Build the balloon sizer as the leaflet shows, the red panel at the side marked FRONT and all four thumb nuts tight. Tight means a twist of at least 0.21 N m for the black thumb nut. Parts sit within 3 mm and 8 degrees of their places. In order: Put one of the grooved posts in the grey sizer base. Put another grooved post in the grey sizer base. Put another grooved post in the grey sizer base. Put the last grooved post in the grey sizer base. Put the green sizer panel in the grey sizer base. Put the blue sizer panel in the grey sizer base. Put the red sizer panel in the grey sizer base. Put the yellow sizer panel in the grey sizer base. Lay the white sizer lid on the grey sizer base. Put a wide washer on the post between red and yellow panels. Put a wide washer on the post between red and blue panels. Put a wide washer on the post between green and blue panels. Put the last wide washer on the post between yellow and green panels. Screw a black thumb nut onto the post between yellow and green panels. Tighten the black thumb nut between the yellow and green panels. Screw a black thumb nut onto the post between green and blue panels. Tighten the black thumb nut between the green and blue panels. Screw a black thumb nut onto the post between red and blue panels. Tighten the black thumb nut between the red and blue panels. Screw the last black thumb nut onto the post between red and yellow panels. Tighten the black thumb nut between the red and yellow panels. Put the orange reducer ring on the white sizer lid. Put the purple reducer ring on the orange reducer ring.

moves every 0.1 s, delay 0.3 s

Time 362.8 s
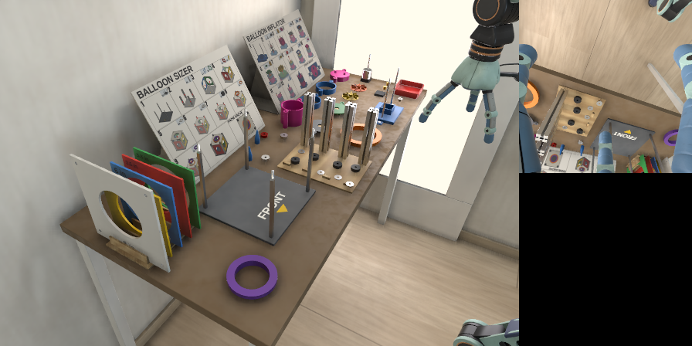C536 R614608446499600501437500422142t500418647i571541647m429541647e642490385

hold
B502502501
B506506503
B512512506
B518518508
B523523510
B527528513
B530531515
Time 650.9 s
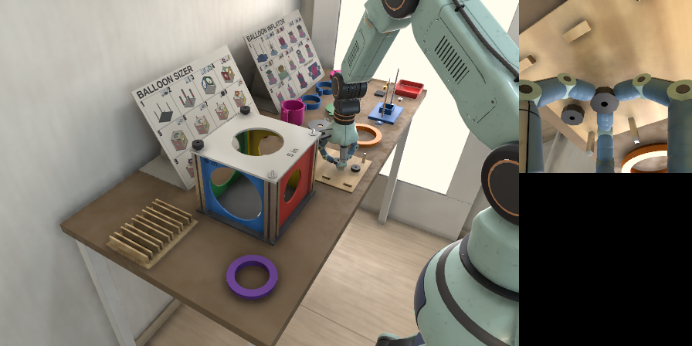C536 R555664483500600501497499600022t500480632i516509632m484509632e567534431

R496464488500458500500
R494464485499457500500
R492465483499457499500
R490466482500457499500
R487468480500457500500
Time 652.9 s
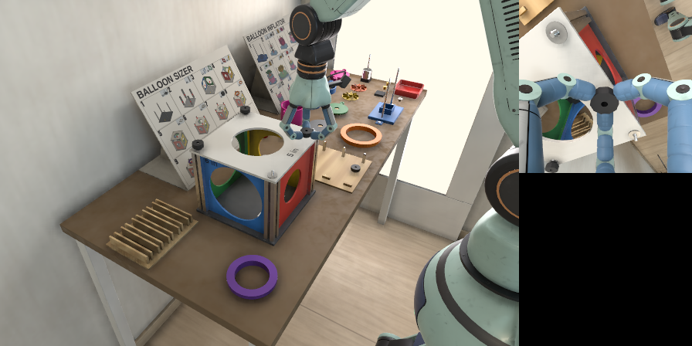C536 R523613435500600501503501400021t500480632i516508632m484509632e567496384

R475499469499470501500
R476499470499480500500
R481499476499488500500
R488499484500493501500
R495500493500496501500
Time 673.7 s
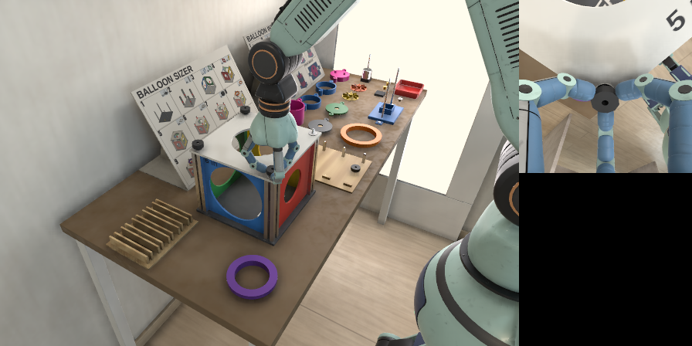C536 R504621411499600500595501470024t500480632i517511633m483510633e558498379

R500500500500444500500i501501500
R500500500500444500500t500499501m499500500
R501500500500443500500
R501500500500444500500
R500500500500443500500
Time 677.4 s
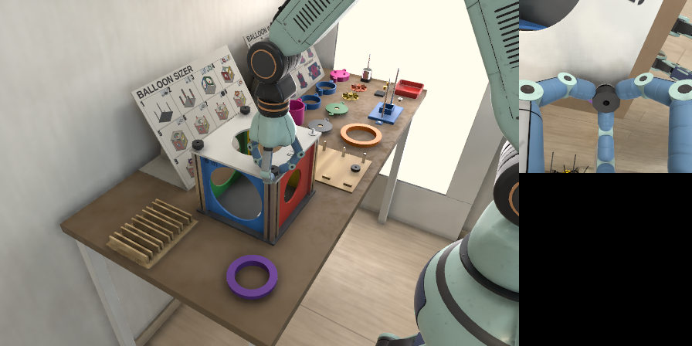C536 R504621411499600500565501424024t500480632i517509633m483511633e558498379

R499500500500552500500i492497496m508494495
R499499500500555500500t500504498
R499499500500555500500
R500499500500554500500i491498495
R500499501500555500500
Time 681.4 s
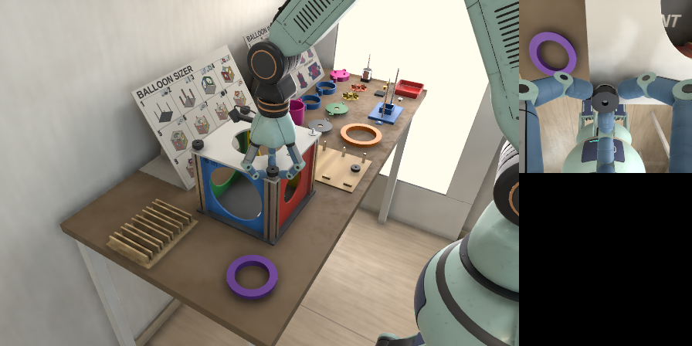C536 R504621411499600501581500558029t500477632i520511632m480512633e558498379

R500500500500443500500
R500500500500444500500
R500500500500444499500
R500500500500444499500
R500500500500443500500
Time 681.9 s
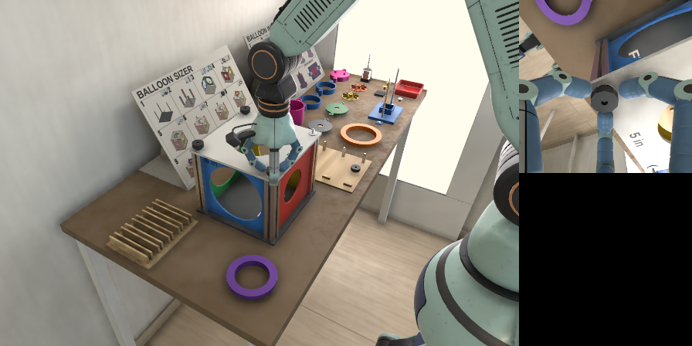C536 R504621411499600501476499597031t500476633i520512632m479512633e558498379

R500500500500443500500
R500500500500444500500
R500500500500444500500
R500500500500443499500
R500500500500443499500
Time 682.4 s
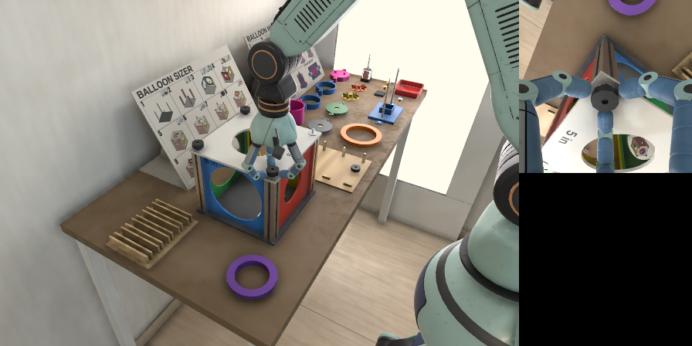C536 R504621411499600501403499525032t500476633i520512632m479512633e558498379

R500500500500444500500
R500500500500444500500
R500500500500443500500
R500500500500444500500
R500500500500443500500
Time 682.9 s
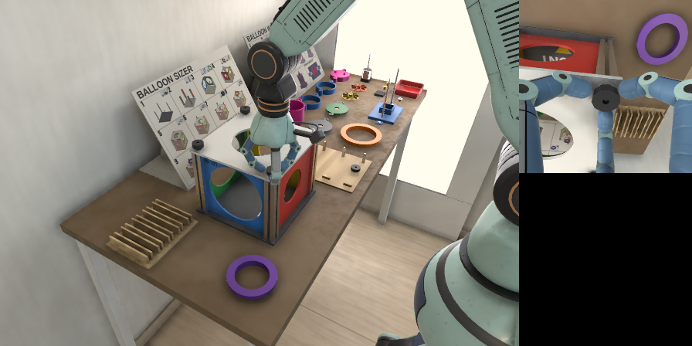C536 R504621411499600500433500426032t500476633i520512632m479512633e558498379

R500500500500443500500
R500500500500443500500
R500500500501444500500
R500500500501448500500
R500500500500467500500
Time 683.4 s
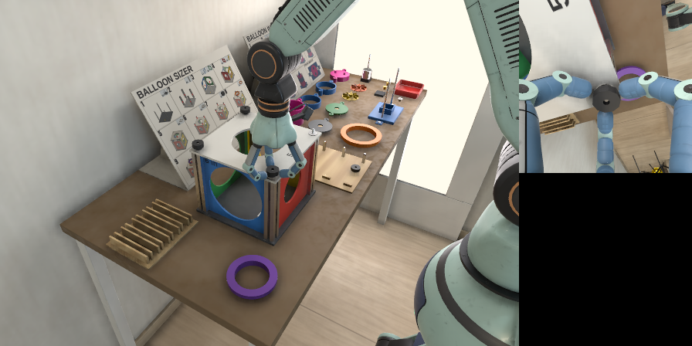C536 R504621411499600500524500403032t500476633i520512632m479512633e558498379

hold
hold
R500500500500500500500
hold
Rt500506500i496498500m505498500
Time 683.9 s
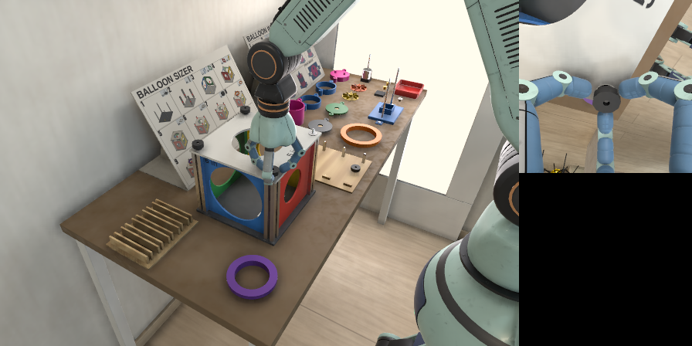C536 R504621411499600501576501434032t500476633i520512632m479512633e558498379

R500500500500502500500
R501500500500504500500i496498500m505497500
R501500500500510500500t500504500i501500500m500500499
R500501500500517500500t500501498i497498498m504497497
R500501500500527500500t500504496i492496495m509495494
R501500500500537500500t500506495i488494493m512493493
R501500500500546500500
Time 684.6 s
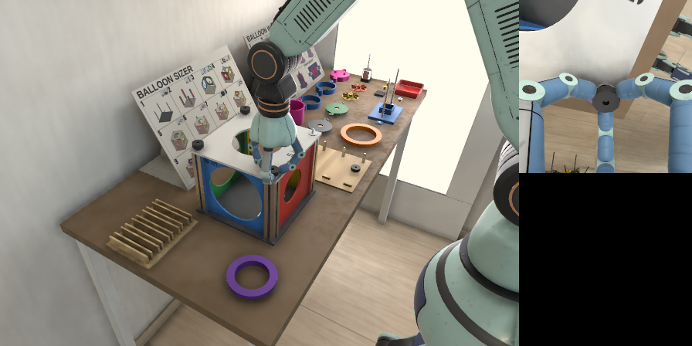C536 R504621411499600501564501424024t500482633i518510632m482511633e558498379

R500500500500552500500i490495494m510494494
R500499500500554500500
R501499500500554500500
R500499500500555500500
R500499500500554500500
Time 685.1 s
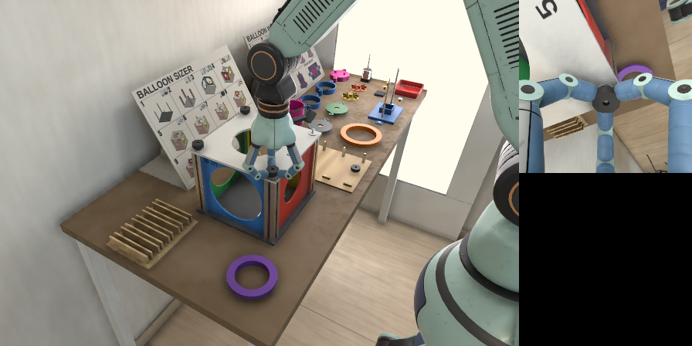C536 R504621411499600501493501400021t500482632i517509632m484509632e558498379

R500499500500554501500
R500499500500555501500
R500499500500555500500
R500499500500554500500
R500499499500555500500
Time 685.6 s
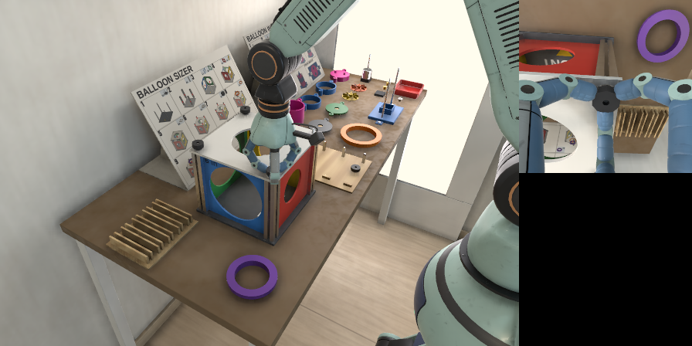C536 R504621411499600500410499456021t500482632i517509632m484509632e558498379

R500499499500555500500
R500499500500555500500
R500499500500553500500
R499499500500543501500t500505497i491498495m507495495
R499499500500532501500t500504498i492499496m505496497
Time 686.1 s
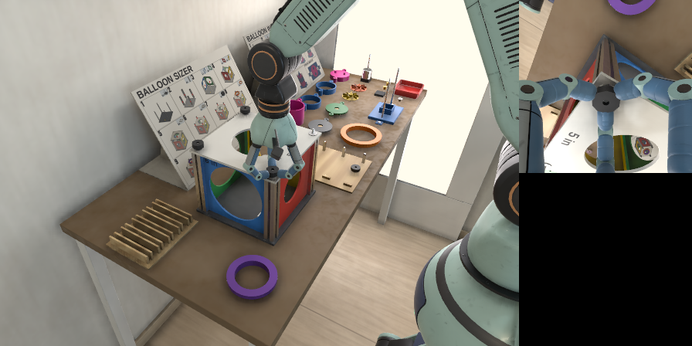C536 R504621411499600500417499556021t500481632i517508632m484509632e558498379

R499499500500529500500t500505497i491498495m506495496
R499499500500528500500i490498494m507494495
R499500500500528500500t500507496i489497494m508493494
R499499500500527500500
R499499500500520500500
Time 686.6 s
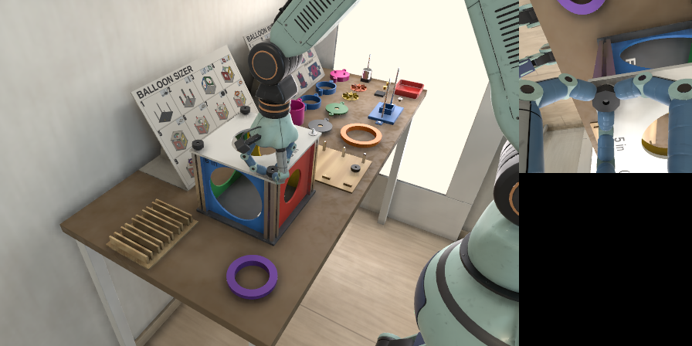C536 R504621411499600500479500598022t500481632i517508632m484510632e558498379

R499499501500513500500
R499499501500510500500
R500499501500509500500i488500494m507492494
R500499500500509500500
R500499500500510500500
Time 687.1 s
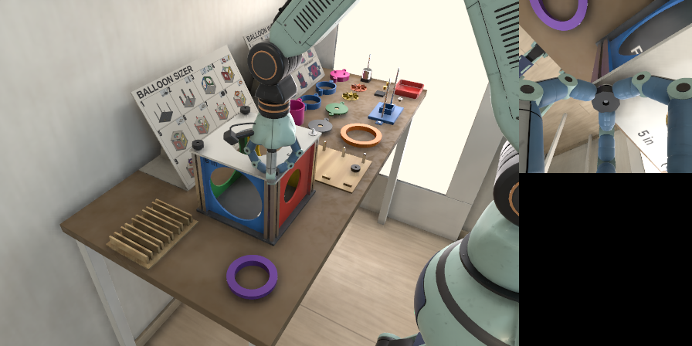C536 R504621411499600500514500599021t500481632i517506631m485511632e558498379

R501499500500510500500i489502495m507489494
R501499500500509500500
R501500500500509500500
R501500500500510500500
R501499500500510500500i488503494m506487493
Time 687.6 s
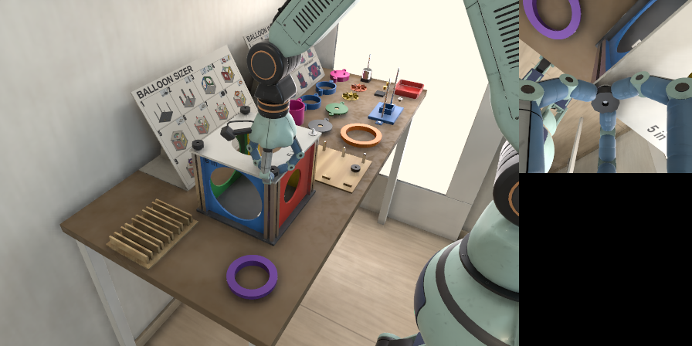C536 R504621411499600500530500595021t500482632i517506631m485512632e558498379

R501499500500510500500
R501499500500510500500
R501499500500510500500
R501500500500510500500i487504494m505487493
R501500500500509500500
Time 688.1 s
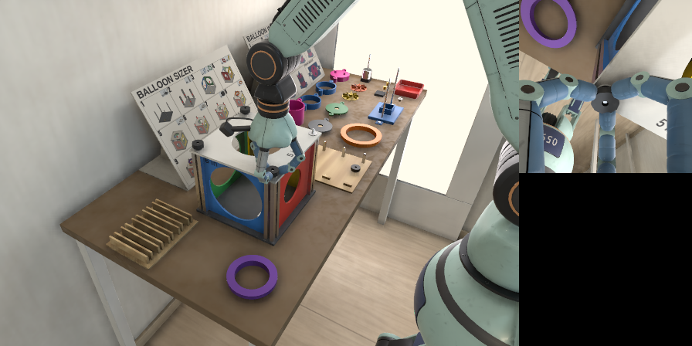C536 R504621411499600500547500588020t500482632i517506631m485511632e558498379

R501499500500510500500
R500500500500500500500
hold
hold
hold
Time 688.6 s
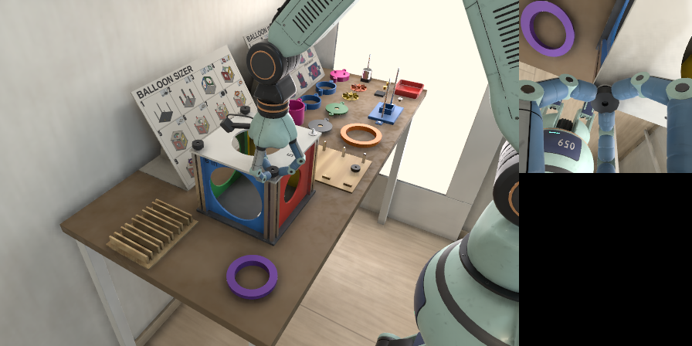C536 R504621411500600500559500581020t500482632i516506631m484511632e558498379

hold
R501499500t500505497i491500496m508491494
R501498500t500502499i496501499m503495498
R501494500t500499500i500501500m499500500
R503489502500500500500t500498500i502502500m498501500
R509483509500497500500t500496500i503503499m496502500
R517481517500494500500t500495500i504504500
R526486527500490500500m497502500
